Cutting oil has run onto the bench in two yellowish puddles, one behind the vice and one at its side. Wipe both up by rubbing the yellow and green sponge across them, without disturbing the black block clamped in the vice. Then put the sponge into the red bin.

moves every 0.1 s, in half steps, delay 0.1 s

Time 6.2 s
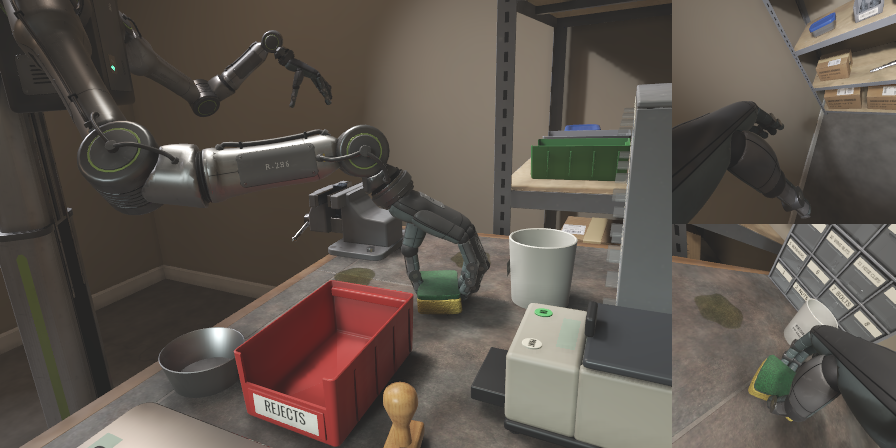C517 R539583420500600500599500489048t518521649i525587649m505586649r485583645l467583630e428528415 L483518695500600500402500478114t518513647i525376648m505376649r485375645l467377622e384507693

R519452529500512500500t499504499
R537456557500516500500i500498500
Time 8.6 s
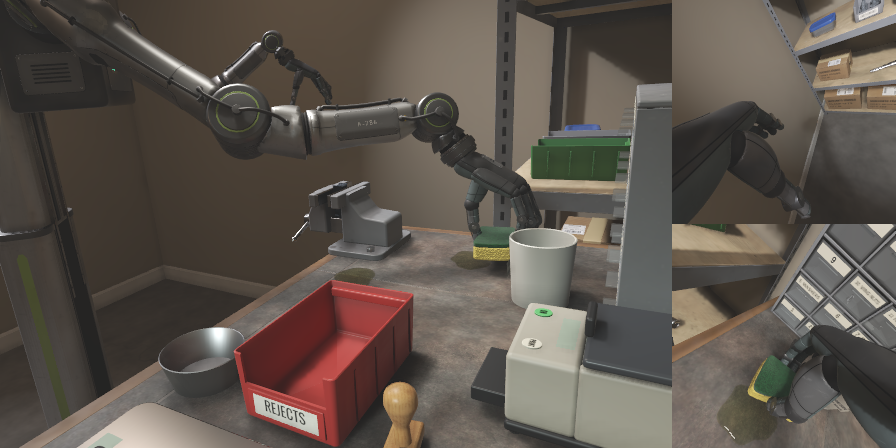C517 R573577452500600500594500465050t518520648i525587650m505586649r485583645l467583630e462518454 L483518695500600500402500478114t518513647i525376648m505376649r485375645l467377622e383507693

R497514499
R497530499
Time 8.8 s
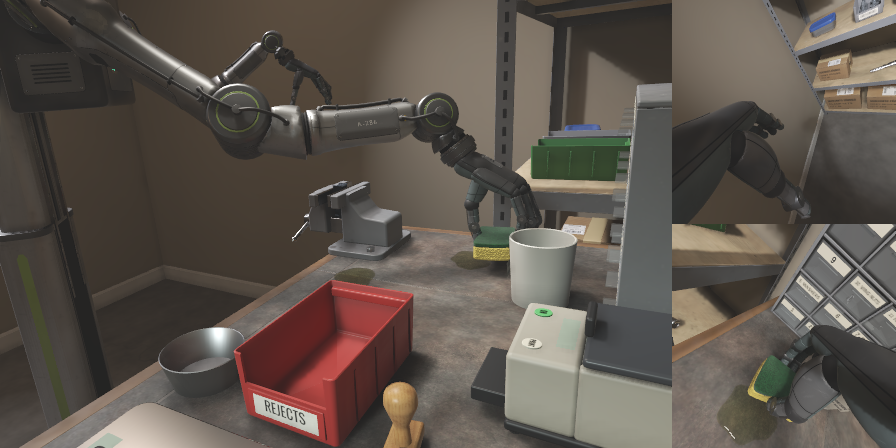C517 R573578452500600500594500465050t518520648i525587650m505586649r485583645l467583630e462517454 L483518695500600500402500478114t518513647i525376648m505376649r485375645l467377622e383507693

R496542500
R494542501
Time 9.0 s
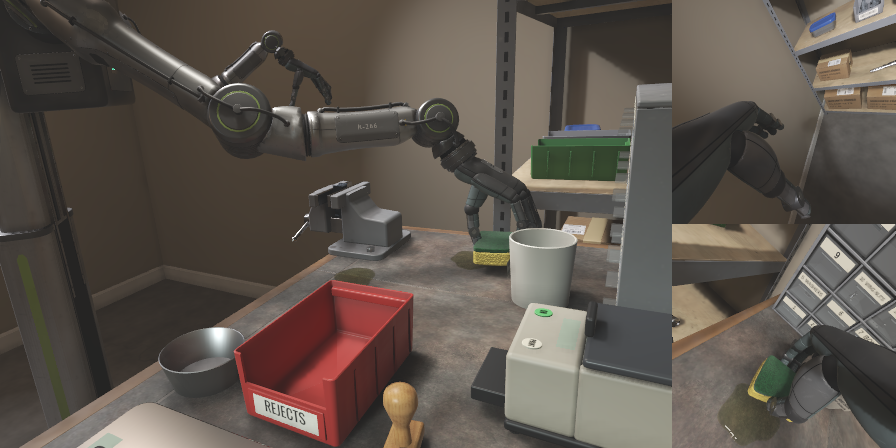C517 R573581452500600500594500465050t518520648i525587650m505586649r485583645l467583630e462517455 L483518695500600500402500478114t518513647i525376648m505376649r485375645l467377622e383507693

R474528508
R449514515
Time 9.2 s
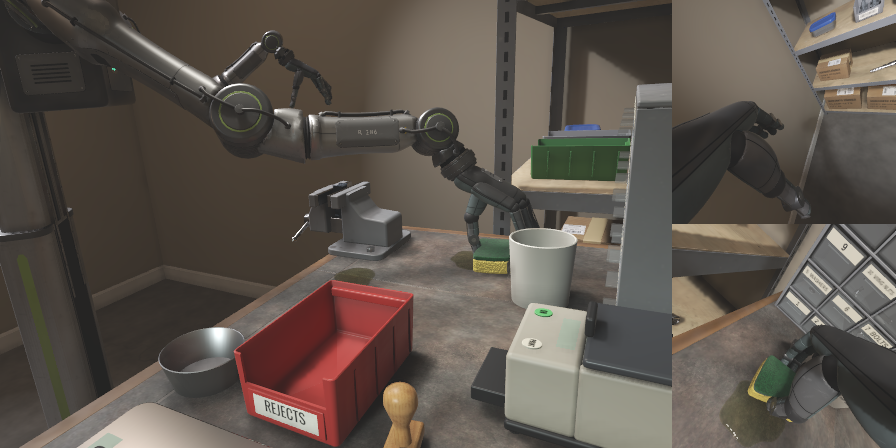C517 R572584453500600500594500465049t518520648i525587650m505587649r485583645l467583630e462518455 L483518696500600500402500478114t518513647i525376648m505376649r485375645l467377622e383506693

R423506526
R409504531
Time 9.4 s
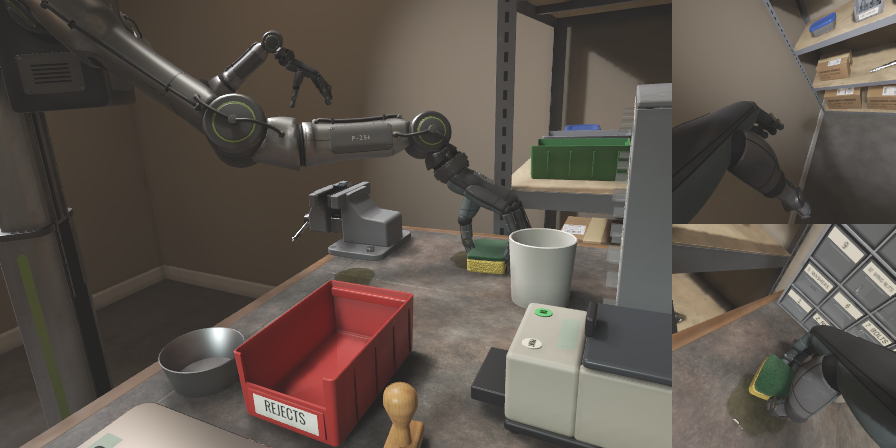C517 R567585455501600500594499465049t518520648i525587650m505587649r485583645l467583630e456525453 L483518696500600500402500478114t518513647i525376648m505376649r485375645l467377622e383506693

R413504540
R431504544
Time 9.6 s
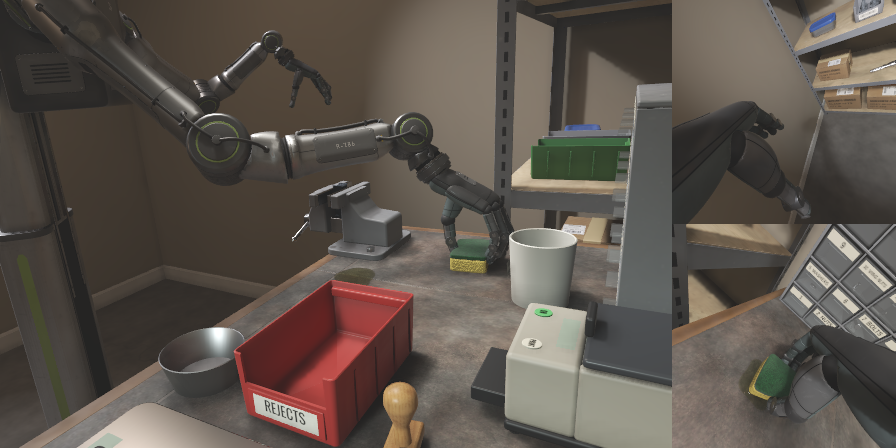C517 R560585458501600500594499465049t518520648i525587650m505587649r485583645l467583630e449532452 L483518695500600500402500478114t518513647i525376648m505376649r485375645l467377622e383506693

R479504535
R526504517
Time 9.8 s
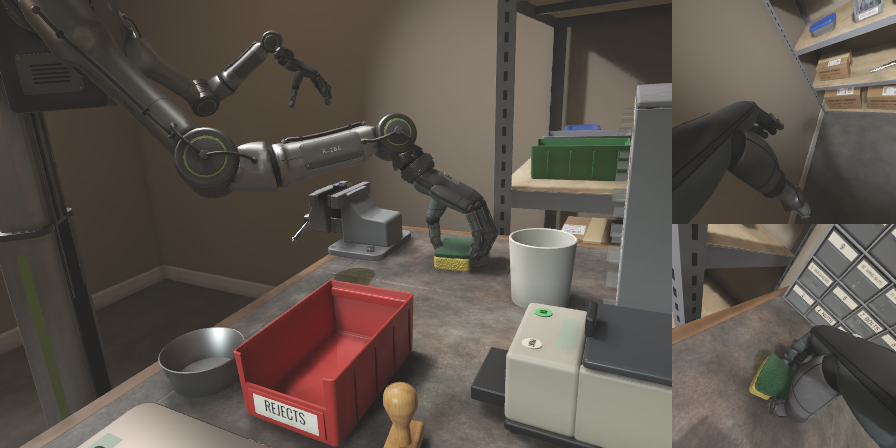C517 R556585461501600500594499465049t518520648i525587650m505586649r485583645l467583630e446535453 L483518695500600500402500478114t518513647i525376648m505376649r485375645l467377622e383507693

R564502496
R581502481t500505500
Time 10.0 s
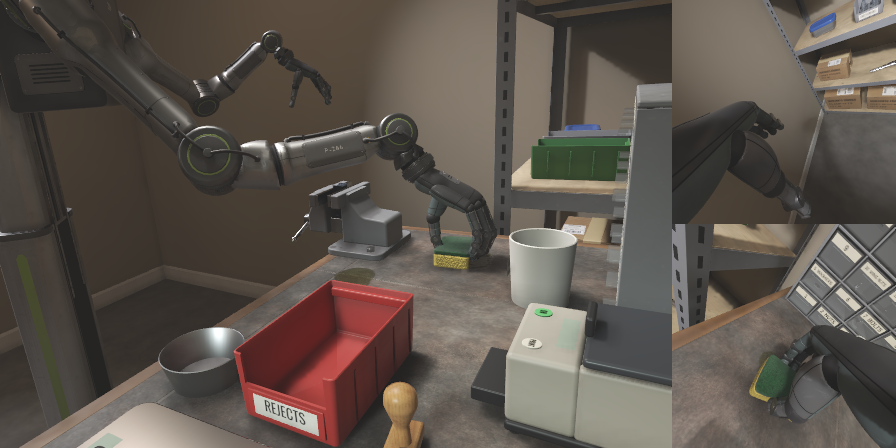C517 R561585462500600500594500465049t518519648i525586649m505586649r485582645l467583630e451531455 L483518696500600500402500478114t518513647i525376648m505376649r485375645l467377622e384507693

R579500478
R569500484
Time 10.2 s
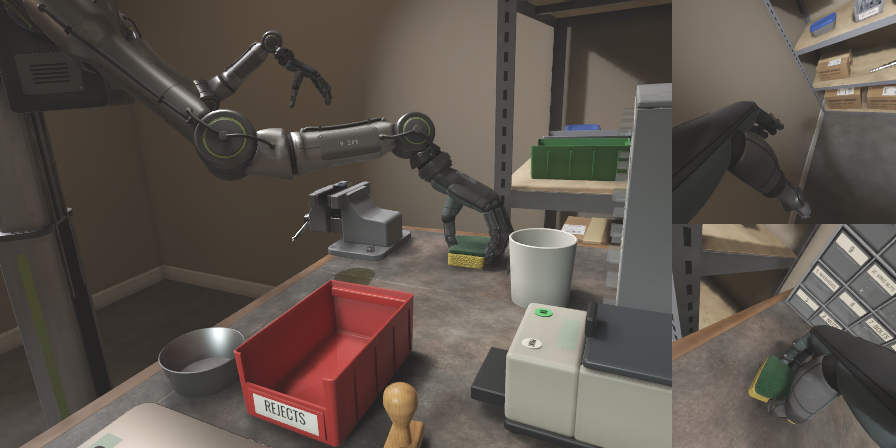C517 R568585460499600500594501465050t518518648i525586649m505586649r485582645l467583630e458524457 L483518696500600500402500478114t518513647i525376648m505376649r485375645l467377622e384507693

R549500497
R510500517
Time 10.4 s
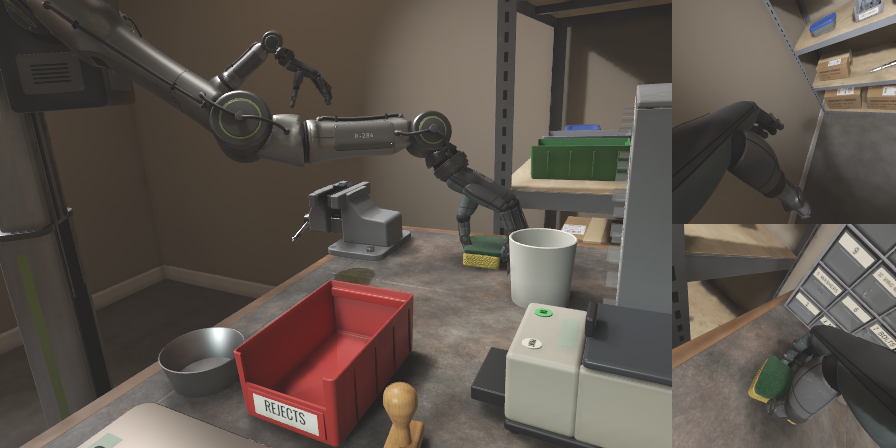C517 R574585460499600501594501465050t518518648i525586649m505586649r485582645l467583630e464517460 L483518696500600500402500478114t518513647i525376648m505376649r485375645l467377622e383507693

R473500534
R439502542
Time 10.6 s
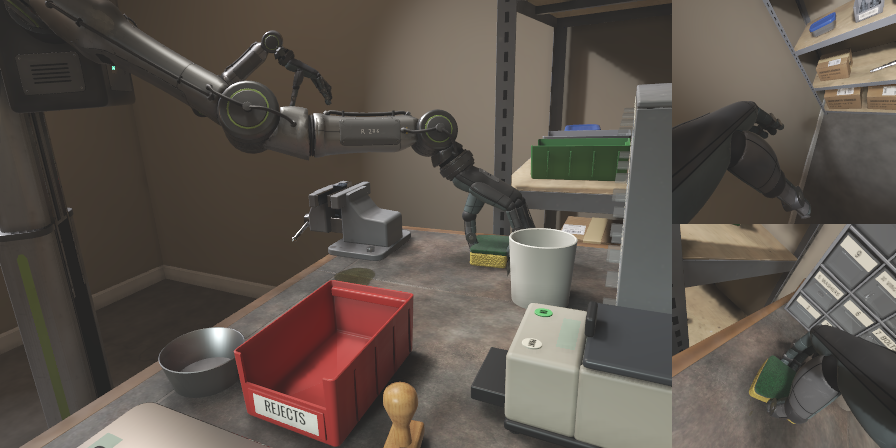C517 R572585463500600500594500465050t518519649i525587650m505586649r485582645l467583630e463519461 L483518695500600500402500478114t518513647i525376648m505376649r485375645l467377622e383507693

R419502539
R413502533
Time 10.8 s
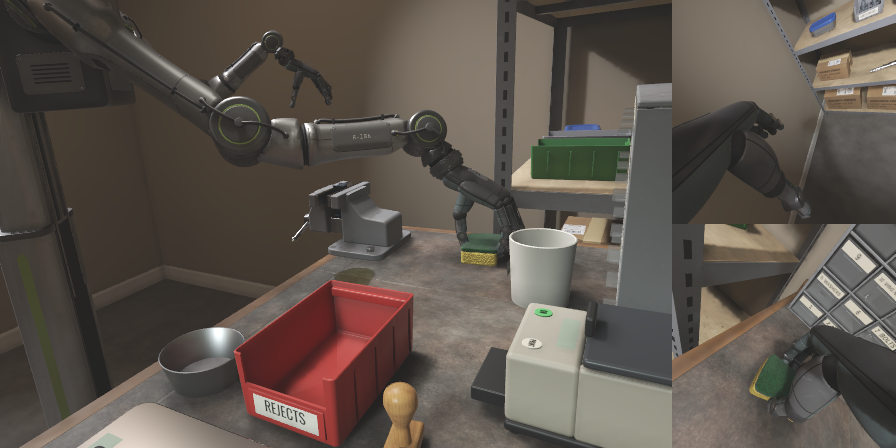C517 R565585466500600500594500465050t518520649i525587650m505586649r485582645l467583630e456526460 L483518696500600500402500478114t518513647i525376648m505376649r485375645l467377622e383506693

R417500529
R435486516
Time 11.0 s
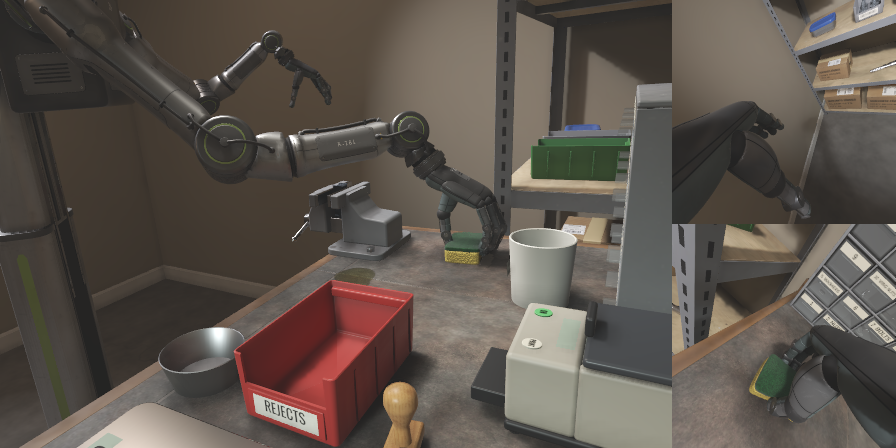C517 R559585468501600500594499465050t518519649i525587650m505586649r485582645l467583630e450532459 L483518696500600500402500478114t518513647i525376648m505376649r485375645l467377622e383506693

R453470502
R447466480501506502500
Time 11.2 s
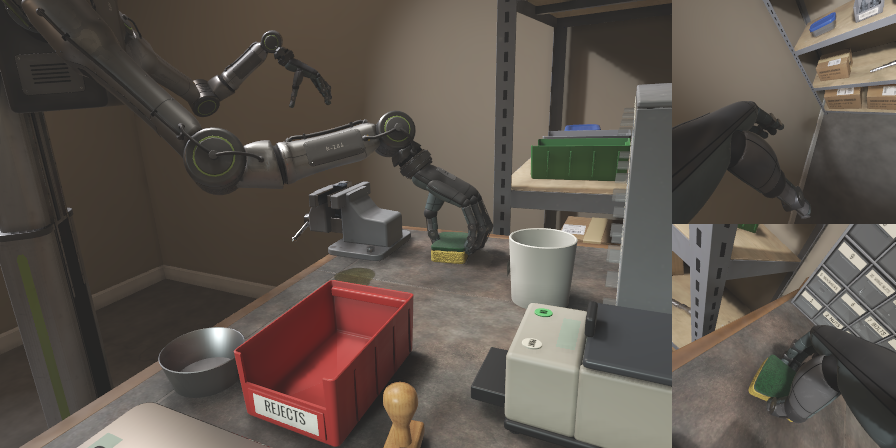C517 R556583469501600500594499465050t518519649i525587650m505586649r485582645l467583630e447535457 L483518696500600500402500478114t518513647i525376648m505376649r485375645l467377622e383507693

R426472459501512502500
R407484445500516500500
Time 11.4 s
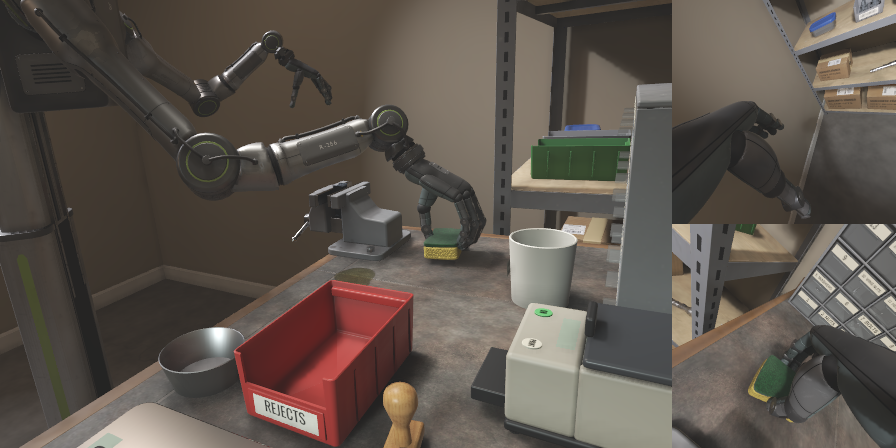C517 R549580465500600500592500461050t518519649i525587650m505586649r485582645l467583630e443538454 L483518696500600500402500478114t518513647i525376648m505376649r485375645l467377622e383507693

R395492437500518500500
R394496436501518502500
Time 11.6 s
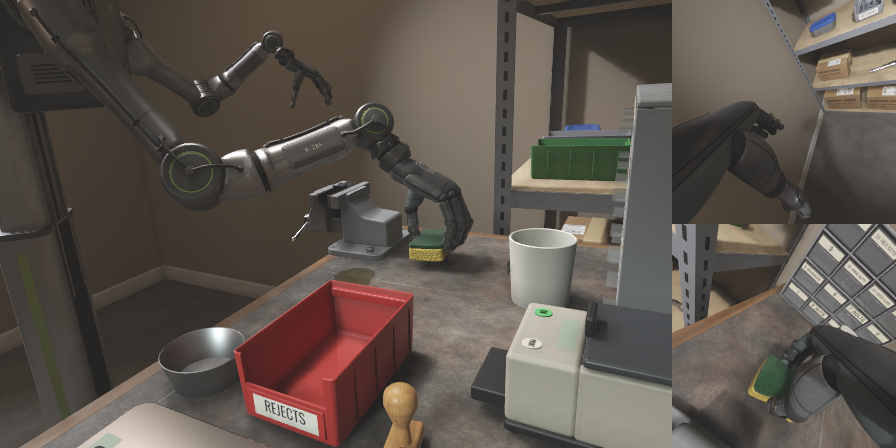C517 R542580461501600500590499457050t518519649i525587650m505586649r485582645l467583630e436541449 L483518695500600500402500478114t518513647i525376648m505376649r485375645l467377622e383506693

R395500437501518502500
R400504442501516502500
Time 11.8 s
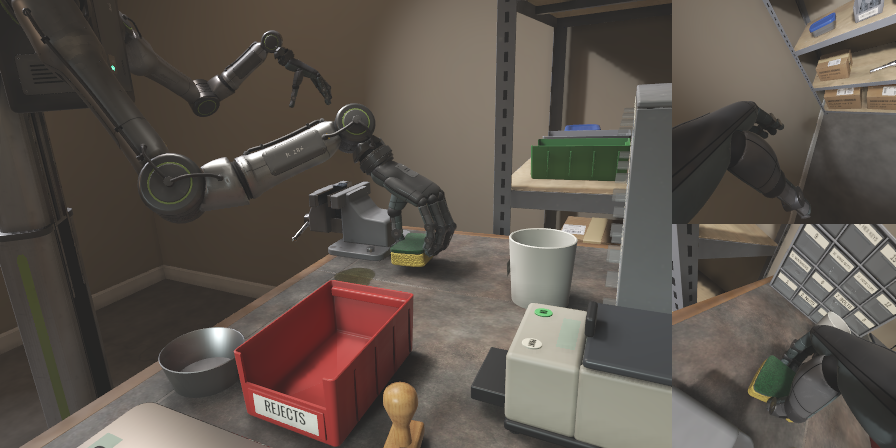C517 R532580454501600500587499451050t518519649i525587650m505586649r485582645l467583630e429544443 L483518695500600500402500478114t518513647i525376648m505376649r485375645l467377622e383506693

R408512447501516502500
R431524459
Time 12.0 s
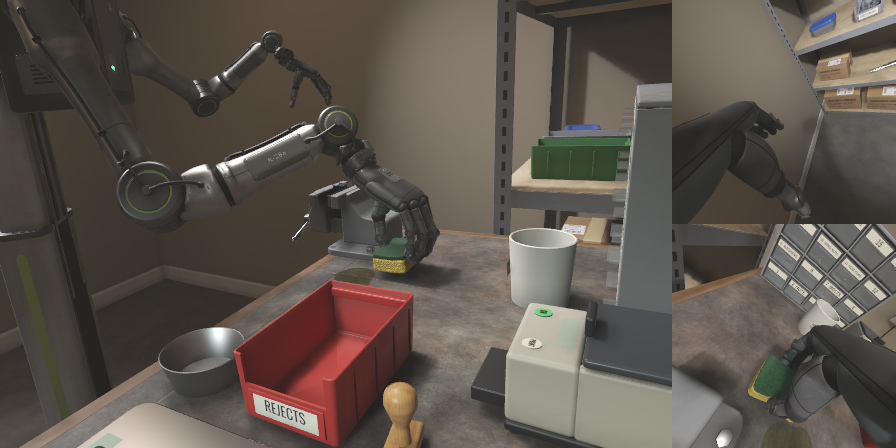C517 R524581450501600500585500447050t518519649i525587650m505586649r485582645l467583630e422546438 L483518695500600500402500478114t518513647i525376648m505376649r485375645l467377622e384507693

R455532477
R460528502
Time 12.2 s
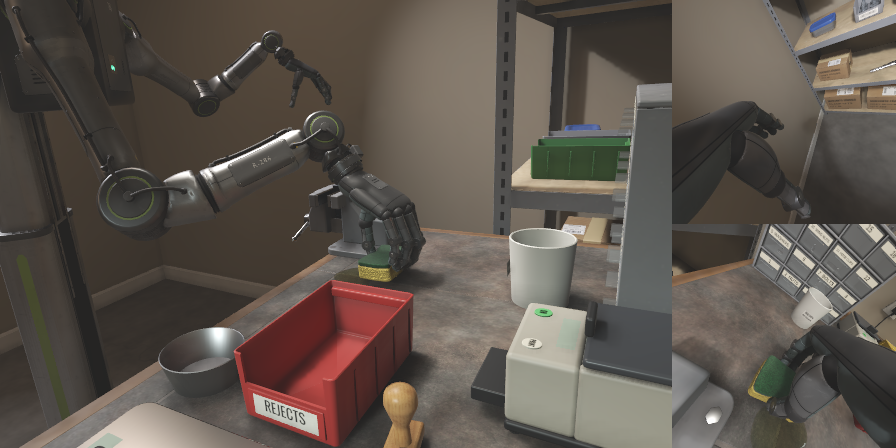C517 R521583448500600500584500446050t518519649i525587650m505586649r485582645l467583630e418547436 L483518695500600500402500478114t518513647i525376648m505376649r485375645l467377622e384507693

R449516524
R429506540
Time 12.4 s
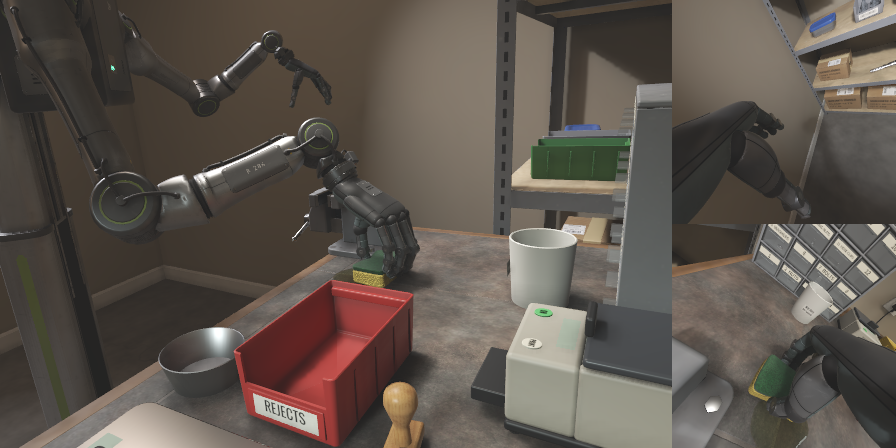C517 R517585451500600500584500446049t518520649i525587650m505587649r485582645l467583630e415549437 L483518695500600500402500478114t518513647i525376648m505376649r485375645l467377622e384507693

R415504548
R410504544
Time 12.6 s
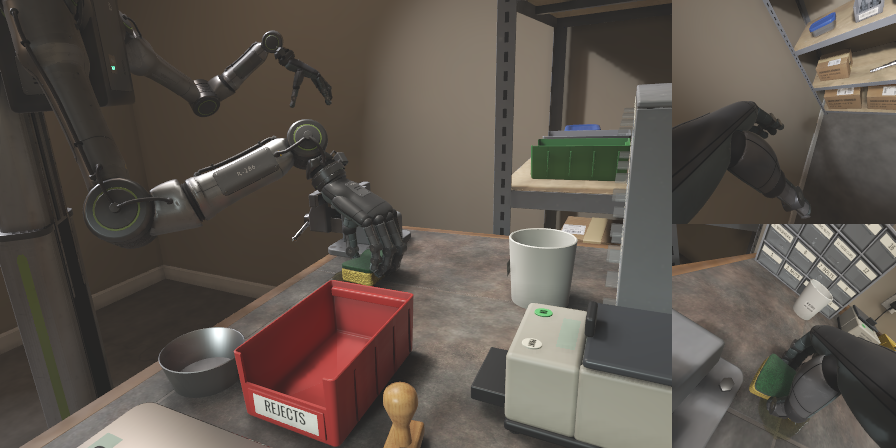C517 R512585454500600500584500446049t518520649i525587650m505587649r485582645l467583630e409552440 L483518695500600500402500478114t518513647i525376648m505376649r485375645l467377622e384507693

R416502530
R452502497
